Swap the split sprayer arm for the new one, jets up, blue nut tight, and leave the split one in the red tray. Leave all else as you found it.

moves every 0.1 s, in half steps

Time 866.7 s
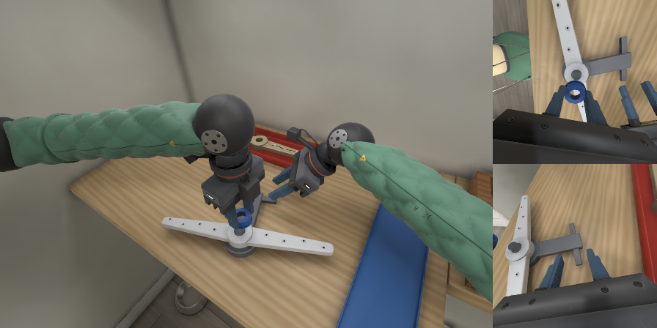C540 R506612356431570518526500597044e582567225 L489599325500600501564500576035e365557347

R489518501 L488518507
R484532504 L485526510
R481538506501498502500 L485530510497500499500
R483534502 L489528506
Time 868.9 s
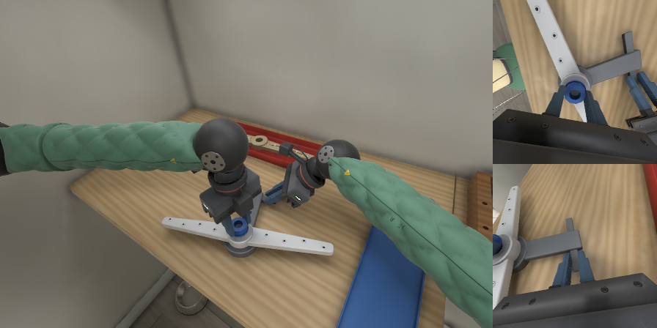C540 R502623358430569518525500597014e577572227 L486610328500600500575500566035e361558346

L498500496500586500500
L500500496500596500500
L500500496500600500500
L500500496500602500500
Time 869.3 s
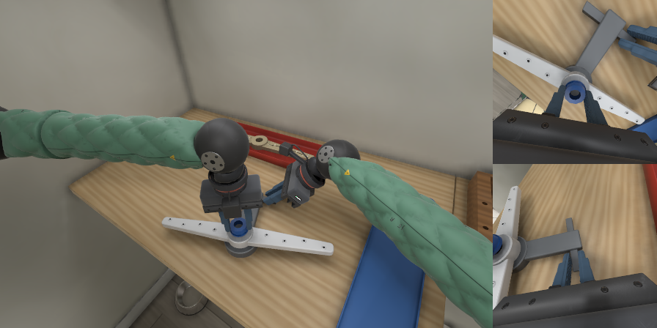C540 R502623358430569518525500597014e577572227 L486610328500600500600500496035e362551350

L499500498500600500500e512462518
L499500498500602500500
L501500497500602500500
L500500496500602500500
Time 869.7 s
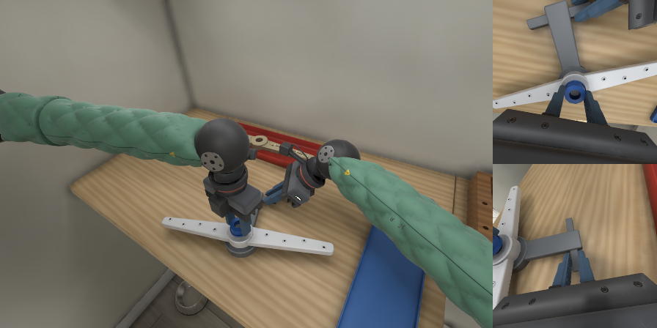C540 R502623358430569518525500597014e577572227 L486610328499600500569500428035e363542354

L500500496500602500500e517466514
L500500496500602500500
L500498496500602500500
L500498496500602500500
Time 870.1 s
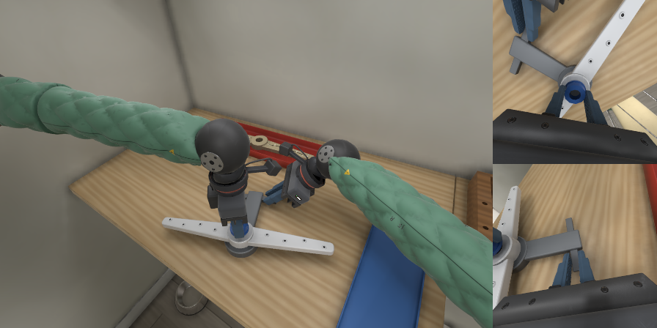C540 R502623358430569517525500597014e577572227 L486610328500600500510500400035e365535356

L500498496500602500500
L500498496500602500500e513468511
L500498496500602500500
L500498496500600500500
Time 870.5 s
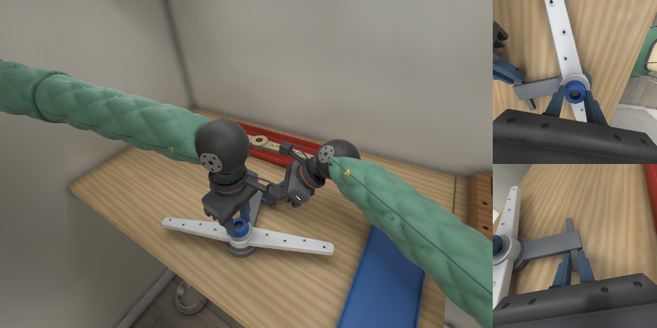C540 R502623358430569517525500597014e577572227 L486610328500600501430500429035e367528359

L500498496500600500500
L500498496500600500500
L499498494500602500500e518468508
L499498494498600501500
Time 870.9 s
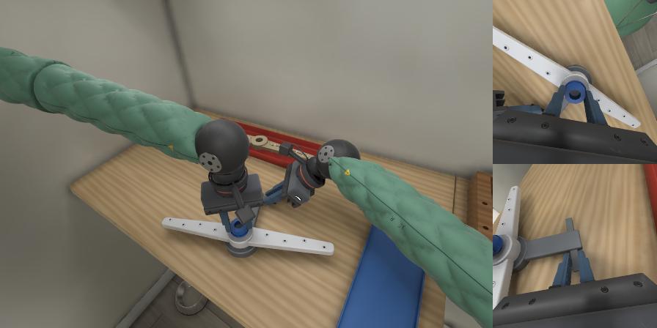C540 R502623358430569517525500597014e577572227 L486610328500600501400500496035e369521360

L500498496498602501500
L498498496500602500500
L498496496500602500500
L498496496500596500500
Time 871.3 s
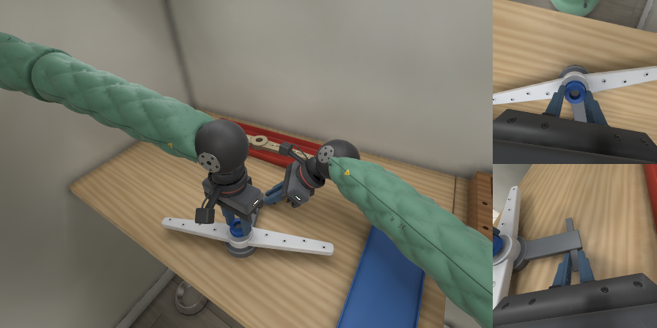C540 R502623358430569518525500597014e577572227 L486611328501600500426500567035e371515362

L500496496500578500500
L500496496500556500514
L498496496498532501508
hold
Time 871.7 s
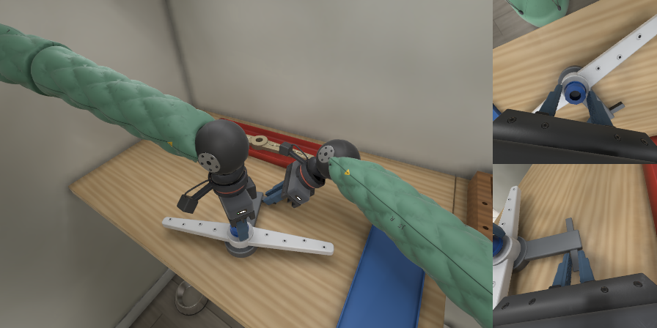C540 R502623358430569518525500597014e577572227 L486611328500600500463500593049e372512362

hold
L501496497502492499500
L501498497502454499500e506510499
L499498498500416500500
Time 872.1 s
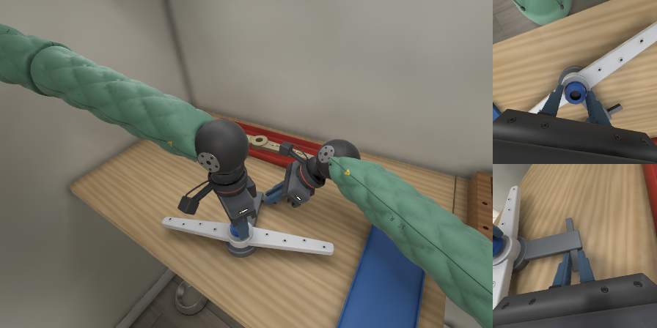C540 R502623358430569518525500597014e577572227 L486610328501600500449500586043e372512362

L499498498500400500500
L498498496500396500500
L499496498500394500500
L499498498500396500500e501532493
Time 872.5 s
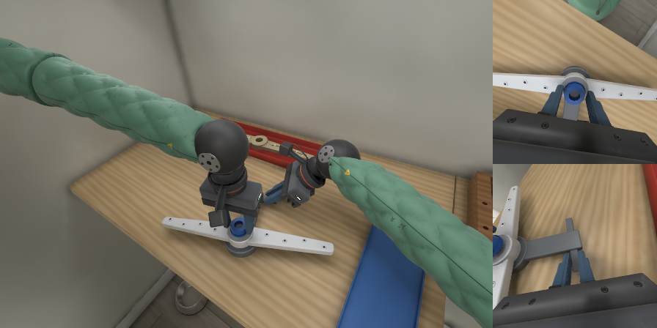C540 R502623358430569518525500597014e577572227 L486610328500600500403500526043e369519361

L501498497500394500500
L501498497500394500500
L498498496500396500500
L498498496500396500500
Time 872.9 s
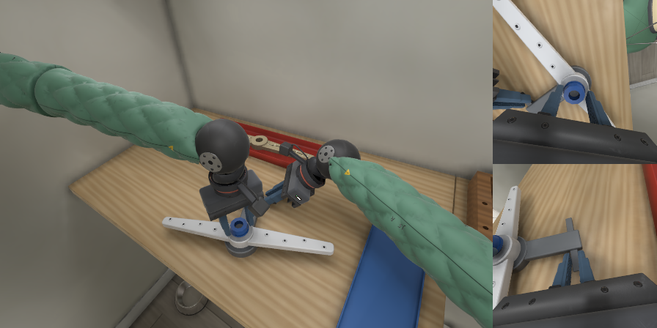C540 R502623358430569518525500597014e577572227 L486610328500600500414500449043e367526359

L499498498500394500500e500532491
L499498498500396500500
L501498497500396500500
L501498497501396502500
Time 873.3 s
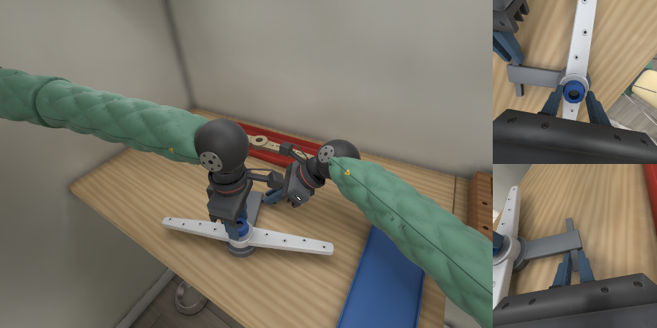C540 R502623358430569518525500597014e577572227 L486610327500600499478499403043e365533357

L499498498503396501500
L499498498502394499500e498534488
L499498498500394500500
L499498498500394500500
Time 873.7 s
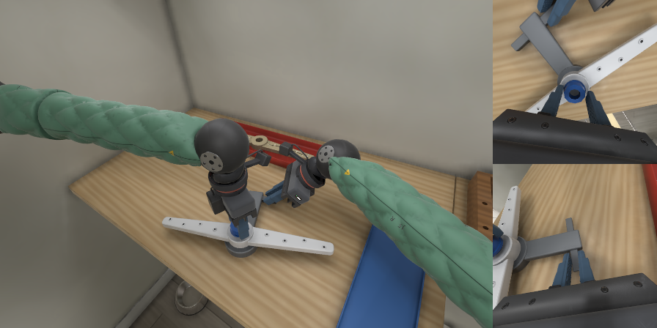C540 R502623358430569518525500597014e577572227 L486610328500600500546500411043e363540354

L501498497500396500500
L500498496500394500500
L500498496501396502500e503534485
L499498498501398502500
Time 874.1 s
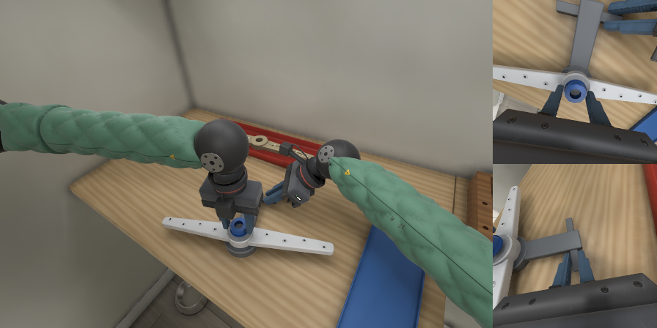C540 R502623358430569518525500597014e577572227 L485610327500600499598500482043e362549351

L501498497502398499500
L500498496500398500500
L499496498500414500500
L499498498500436500500e506522490
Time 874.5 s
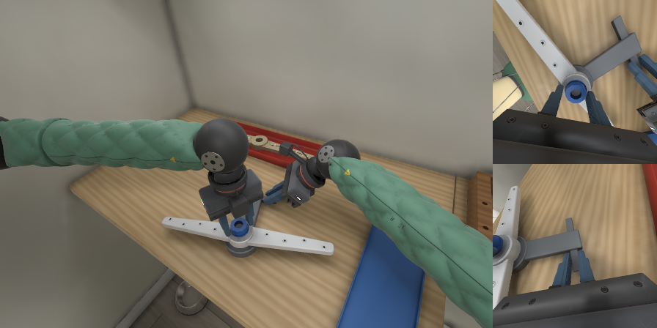C540 R502623358430569518525500597014e577572227 L485610327500600499586500551043e361557346

L501498497500464500500
hold
hold
L499498498501502502460
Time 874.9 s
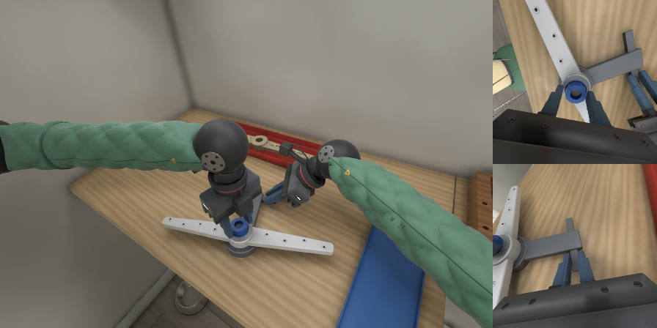C540 R502623358430569518525500597014e577572227 L486610327500600499577500564043e361558346

L499498498501500502460
L499498498502500499460
L499498498500500500462
L498498496500500500500
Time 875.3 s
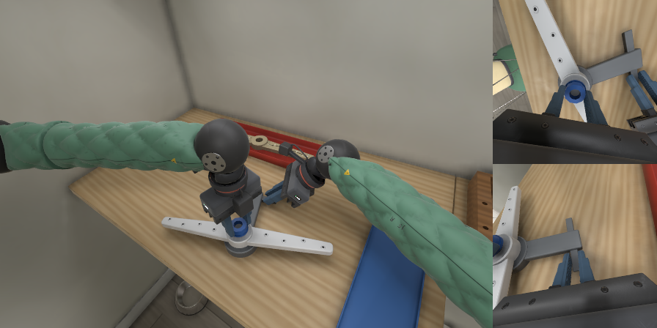C540 R502623358430569518525500597014e577572227 L486610328500600500577501564035e361558346

hold
hold
hold
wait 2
L500498496500546500500
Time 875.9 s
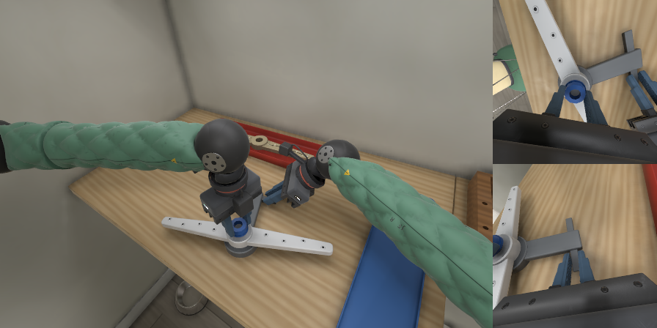C540 R502623358430569518525500597014e577572227 L486610328500600500579500561035e361558346

L500498496500594500500
L499498498499610498500
L499498498499610498500e510456522
L499498498500610500500
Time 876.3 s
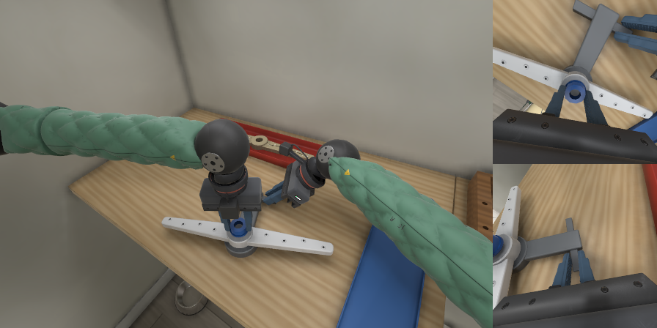C540 R502623358430569518525500597014e577572227 L486611328500600500599500483035e362549350

L501498497500608500500
L501498497499610498500
L499498498499610498500
L498498496500610500500e513462516
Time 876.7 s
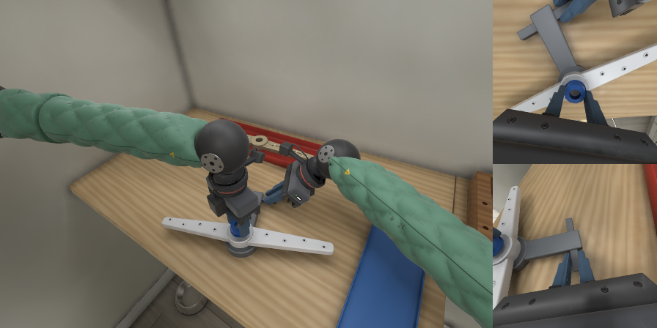C540 R502623358430569517525500597014e577572227 L486611328500600500561500421035e363541354

L500498496500608500500
L501498497498608501500
L501498497498608501500
L500498496498608501500
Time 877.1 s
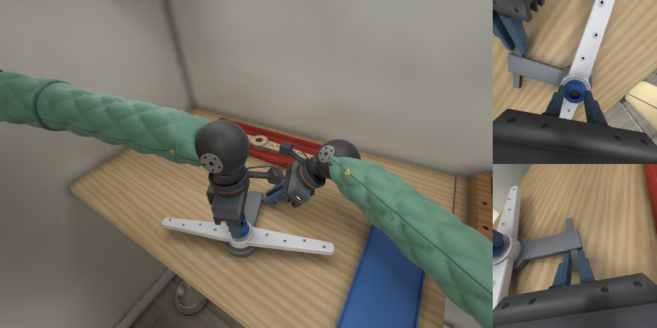C540 R502623358430569517524500597014e577572227 L486611328500600501475501403035e365533357

R499496498 L500498496498610501500e516466512
L500498496498612501500
L500498496498608501500
L498498496498610501500
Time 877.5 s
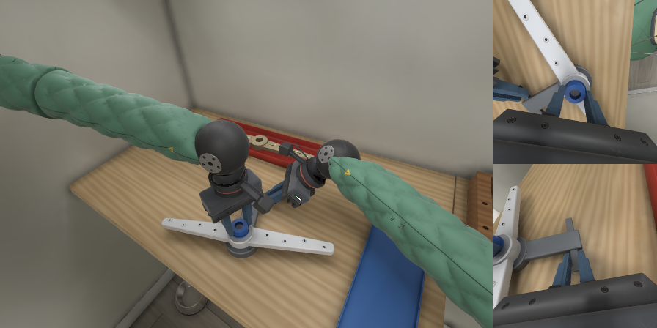C540 R502623358430569517524500597014e577572227 L486611328500600500411501454035e367526359

L498498496498610501500e518468508
L498498496500610500500
L500498496501610502500
L499498494501610502500
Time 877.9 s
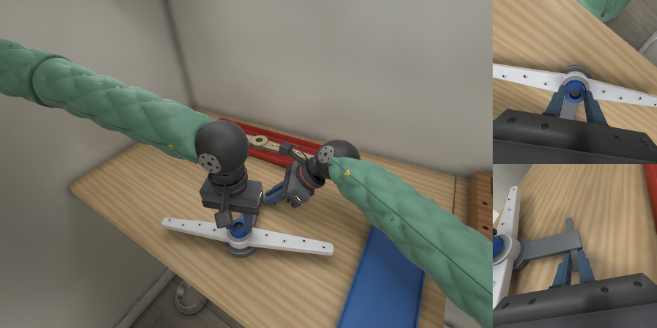C540 R502623358430569518525500597014e577572227 L486611328501600501406500535035e370519361

L498498496498606501500
L498498496498586501500
L498498496501560502514e518484504
L497498495501530502508
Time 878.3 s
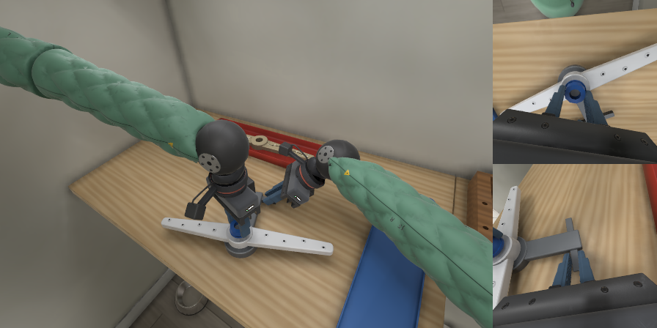C540 R502623358430569518525500597014e577572227 L486611328500600500440500580036e372514362

hold
L499496498500500500500
L500496500500492500500
L499496498500456500500
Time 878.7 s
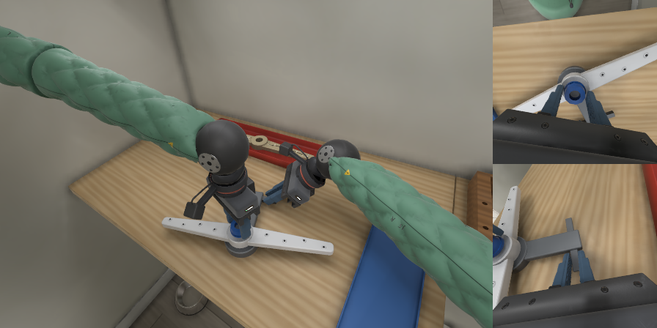C540 R502623358430569518525500597014e577572227 L486611328500600500440500580043e372513362

L499498498500420500500
L499498498500402500500
L501498497500398500500e499530494
L501498497500398500500
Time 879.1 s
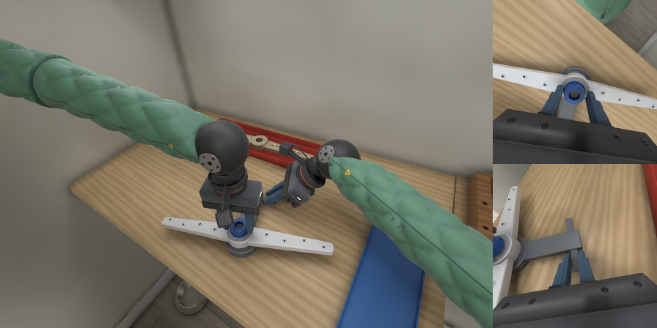C540 R502623358430569518525500597014e577572227 L486611328500600500401500514043e370519361

L501498497500400500500
L498498496501400502500
L499496498501400502500
L499498498502402499500e498530492
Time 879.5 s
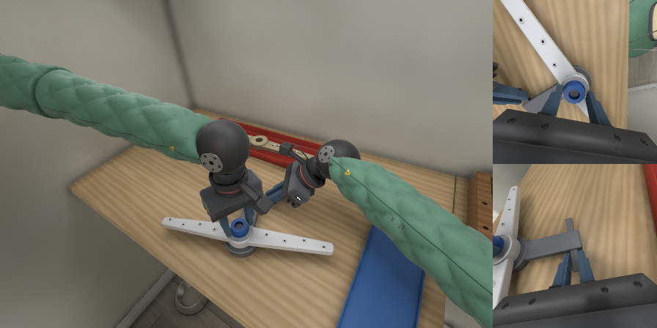C540 R502623358430569518525500597014e577572227 L486611328499600500418499442043e368526359

L501498497502400499500
L501498497500398500500
L499498498500398500500
L499498498500398500500
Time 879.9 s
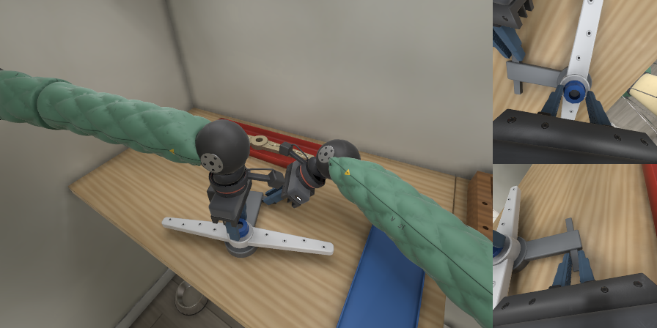C540 R502623358430569518525500597014e577572227 L485611328500600500482499402043e365533357

L498498496502400499500e497530490
L498498496503400501500
L501496497500400500500
L501498497500398500500
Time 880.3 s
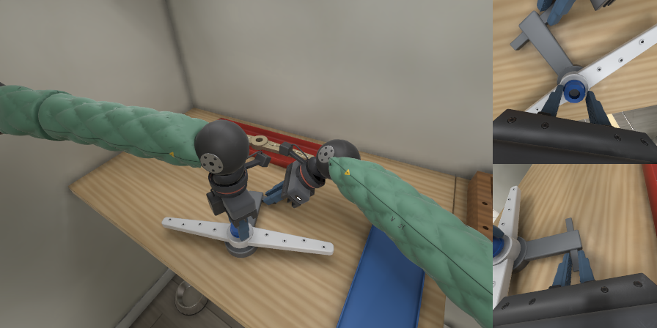C540 R502623358430569518525500597014e577572227 L486611327500600500555500417043e364540355

L499498498500400500500
L501498497500398500500e502532487
L499498498500398500500
L501498497501400502500
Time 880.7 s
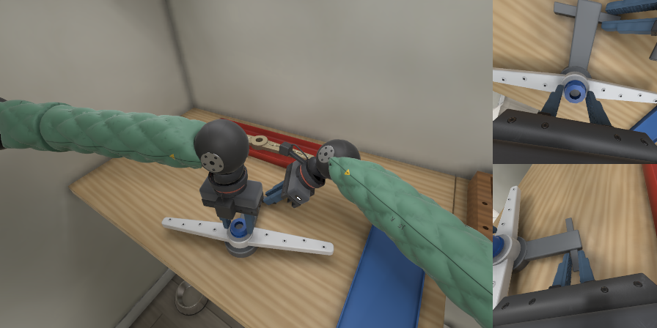C540 R502623358430569518525500597014e577572227 L485611328500600499598500479043e362547352

L498498496501404502500
L501496497500418500500
L501498497500438500500
L501500497502466499500
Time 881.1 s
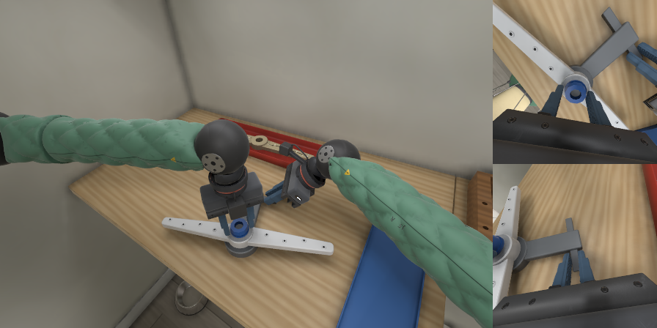C540 R502623358430569518525500597014e577572227 L486611327500600499594500533043e361554348

L499498498502488499500
L499496498500498500500
L499496498500502500460
L501498497500502500460
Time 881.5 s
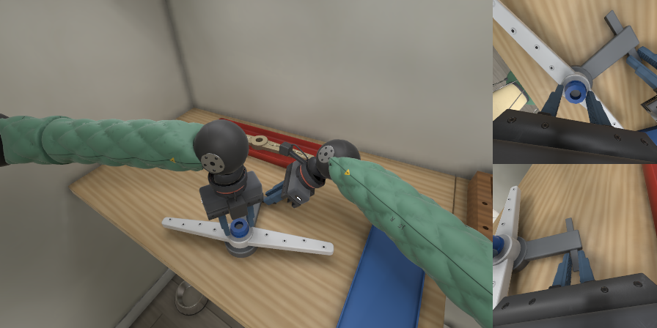C540 R502623358430569518525500597014e577572227 L486611328500600500594500535043e361555348

L501498497501500502460
L498498496501500502490
L498498496500500500490
L498498496500500500490
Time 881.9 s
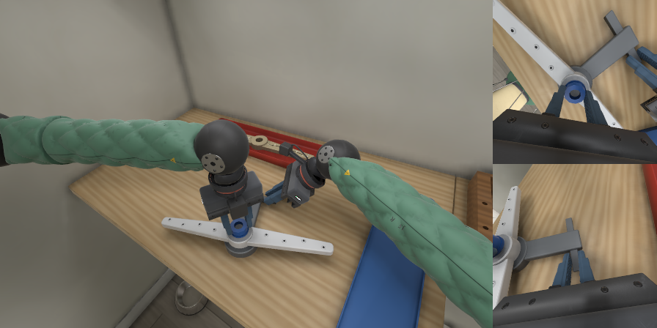C540 R502623358430569518525500597014e577572227 L486611328500600500594500535035e361555348

hold
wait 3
L498498496500546500500e510480510
L498498496500592500500
L499498498500610500500
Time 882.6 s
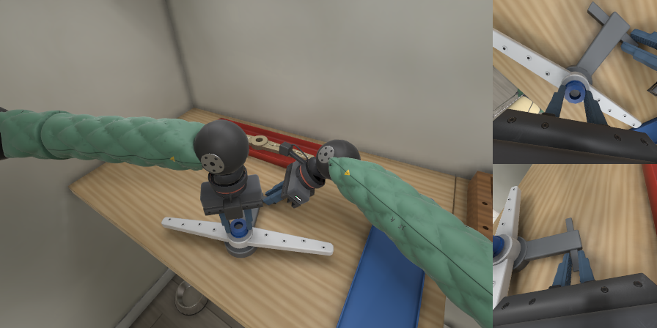C540 R502623358430569518525500597014e577572227 L486611328500600500600500502035e361550350

L501498497500610500500
L501498497500610500500e515460519
L498498496500610500500
L498498496500610500500
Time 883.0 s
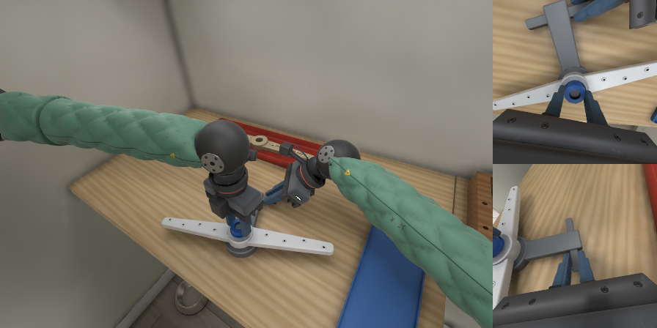C540 R502623358430569518525500597014e577572227 L486611328500600500568500427035e363542354

L498498496500610500500
L498498496500612500500e517464514
L500498496500608500500
L500498496500610500500
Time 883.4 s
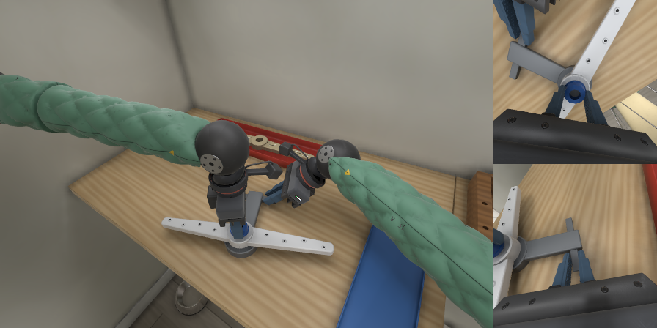C540 R502623358430569518525500597014e577572227 L486611328500600500491500400035e365534357

L500498496500608500500
L498498496500608500500e517466511
L498498496500610500500
L500498496500610500500
